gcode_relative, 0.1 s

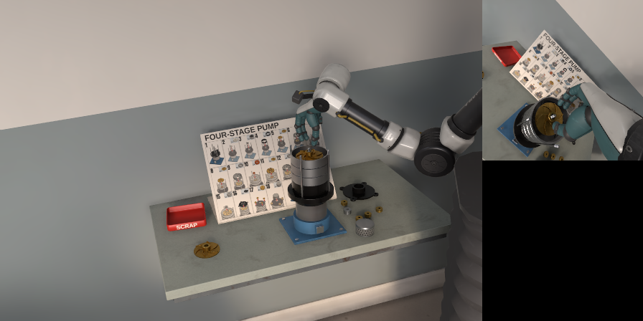R 515 -379 302, 0 0 -100, 70 -72 0, 35, tips 15 22 124, 24 71 125, 7 72 125, -10 40 66, -21 39 60. Base. Camera 259 943 880, 30 -85 -43, -95 -29 -9

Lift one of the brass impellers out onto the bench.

G91 G1 X0.6 Y-0.2 Z-8.9 A0.1 B0.1 C0.5 S33.1
M100 (thumb) -0.1 2.2 0.0
M100 (index) 0.0 -1.2 0.0
M100 (middle) -0.3 -1.0 0.6
